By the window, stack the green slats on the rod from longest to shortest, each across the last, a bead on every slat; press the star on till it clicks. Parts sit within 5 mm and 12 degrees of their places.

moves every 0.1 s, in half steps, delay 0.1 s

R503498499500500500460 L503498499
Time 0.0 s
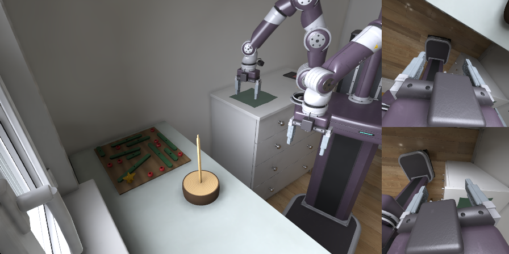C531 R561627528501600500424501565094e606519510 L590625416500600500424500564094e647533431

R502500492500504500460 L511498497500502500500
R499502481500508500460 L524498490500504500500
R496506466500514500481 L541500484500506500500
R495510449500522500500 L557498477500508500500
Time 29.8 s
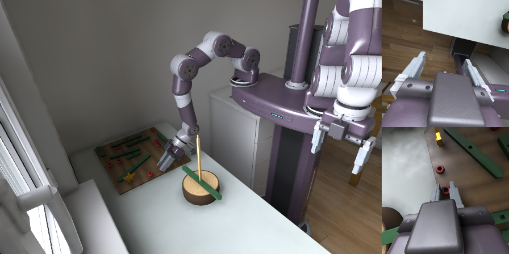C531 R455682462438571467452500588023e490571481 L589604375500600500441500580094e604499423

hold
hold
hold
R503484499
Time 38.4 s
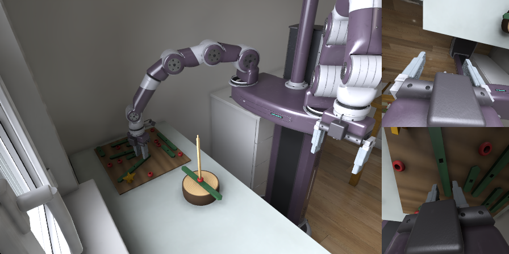C531 R432678481500600500414500550036e477569494 L589604375500600500441500580094e604499423

R499524502
R499526502
R502522501
R502512501
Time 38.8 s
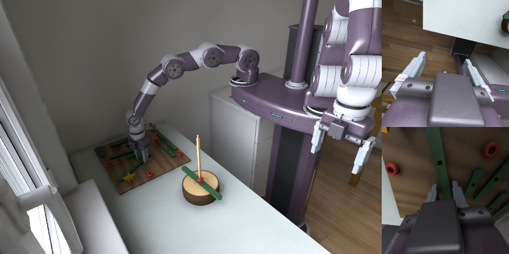C531 R431683481500600500414500550036e477575494 L589604375500600500441500580094e604499423

R502504501
hold
hold
R502498501500502500477
hold
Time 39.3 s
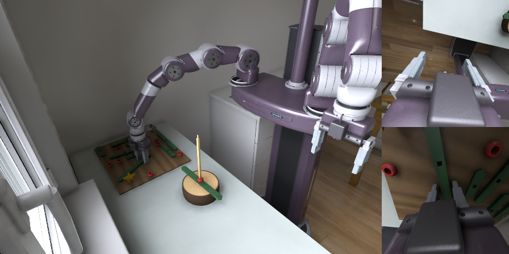C531 R431684481500600500414500551036e477576494 L589604375500600500441500580094e604499423

hold
hold
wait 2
R503484499
R503468499
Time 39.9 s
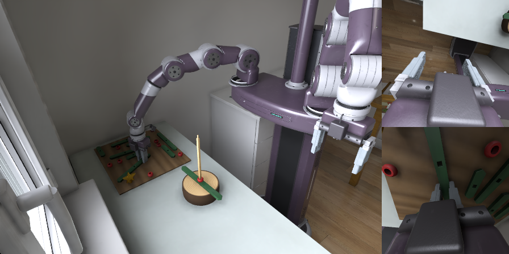C531 R431684481500600500414500551021e477575494 L589604375500600500441500580094e604499423

R502448501
R504430500
R515414494500502500500
R530406487500506500500
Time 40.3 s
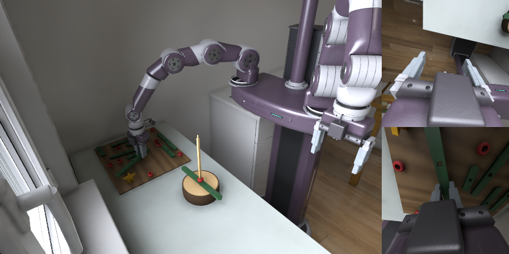C531 R432672481499600500414499551021e479561494 L589604375500600500441500580094e604499423

R548408481499510497500
R562416475499514497500
R573426472499516497500
R579432469499516497500
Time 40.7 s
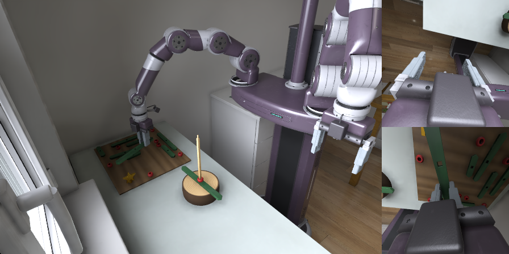C531 R442653476499600500419499559021e487541491 L589604375500600500441500580094e604499423

R580436467499516497500
R583436467501516498500
R580436467501514498500
R580438467500512496500
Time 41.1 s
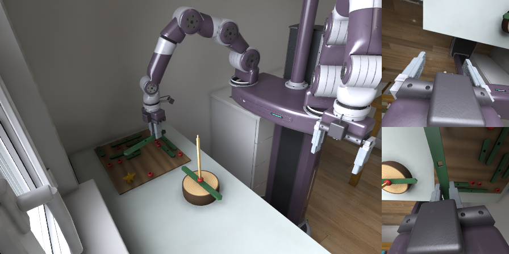C531 R461638468498600500427499569021e500526488 L589604375500600500441500580094e604499423

R582438468500512496500
R582438468499512497500
R583438467499510497500
R586440466499508497500
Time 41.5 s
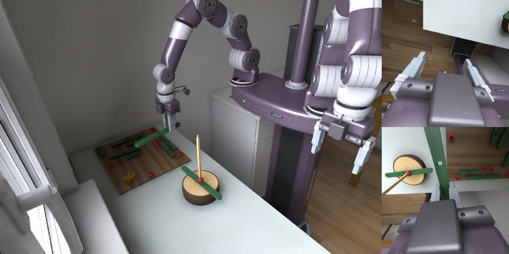C531 R476626462499600500433499574021e515514487 L589604375500600500441500580094e604499423

R586446466499508497500
R586452466499506497500
R579464469
R569478472
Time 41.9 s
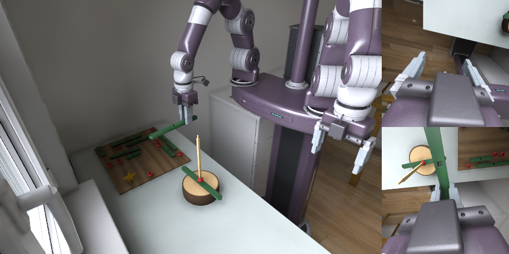C531 R496615453499600500437499577021e529507488 L589604375500600500441500580094e604499423

R550490480
R532498488
R516500495
hold
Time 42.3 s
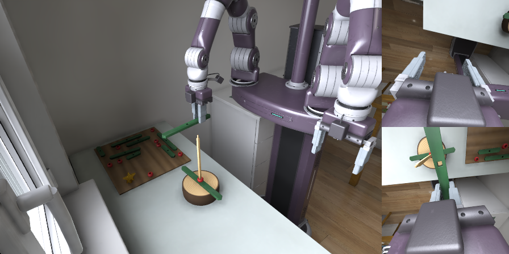C531 R503614450500600500436500577021e532506488 L589604375500600500441500580094e604499423

hold
hold
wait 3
R508498491
R518498480
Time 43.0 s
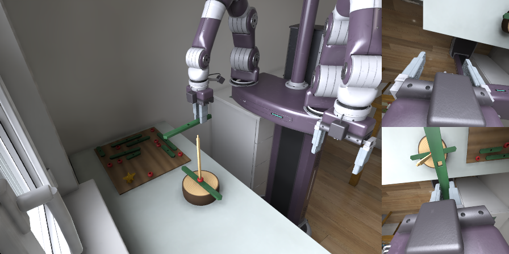C531 R504614449500600500436500577021e533506487 L589604375500600500441500580094e604499423

R526500471
R531500465
R528502467
R521504475
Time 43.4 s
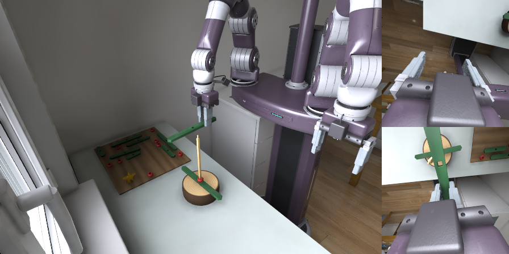C531 R509614443500600501436499577021e534507484 L589604375500600500441500580094e604499423

R512506486
R506506494
R503512499
R501514503
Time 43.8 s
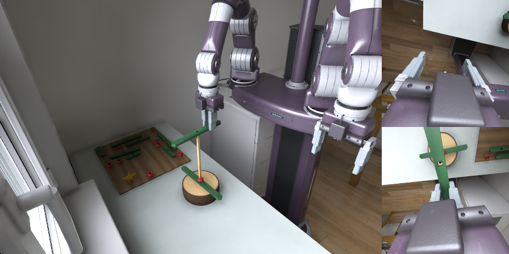C531 R511616440500600500436500577021e534508481 L589604375500600500441500580094e604499423

R501510503
R501502503
hold
hold
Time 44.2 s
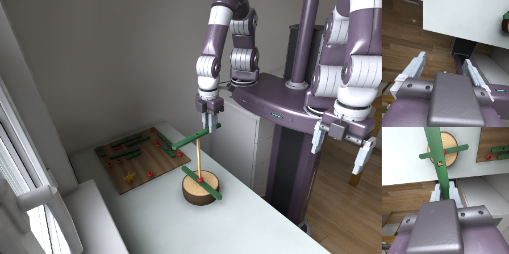C531 R511618440500600500436500577021e534509481 L589604375500600500441500580094e604499423

R501504503
R501510503
R499518502
R499526502
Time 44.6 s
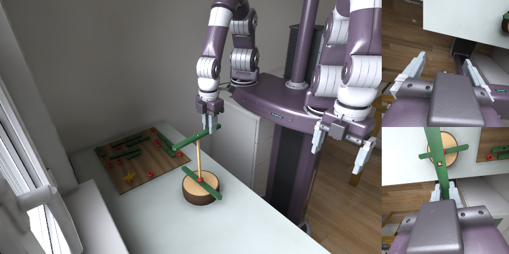C531 R511620440500600500436500577021e533510479 L589604375500600500441500580094e604499423

R501540503
R501554503
R500572500
R500588500
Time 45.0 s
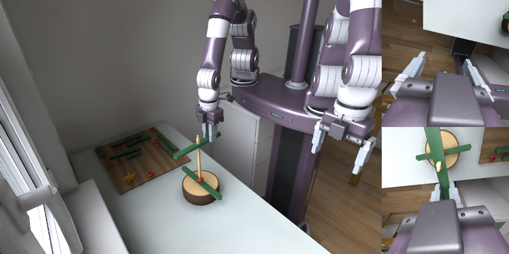C531 R511632440500600501436500577021e529516472 L589604375500600500441500580094e604499423

R499598502e468560443 Le500502500
R499600502
R499598502
R500594500
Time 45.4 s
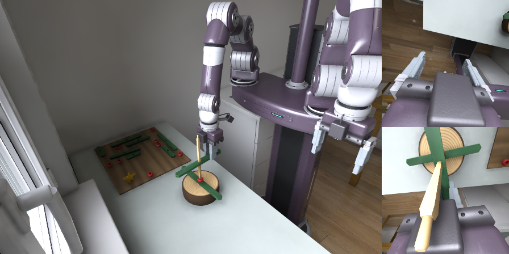C531 R511654440500600501436500577021e523531461 L589604375500600500441500580094e604499423

R499574502
R499550502
R501528503
R502514501499500502512
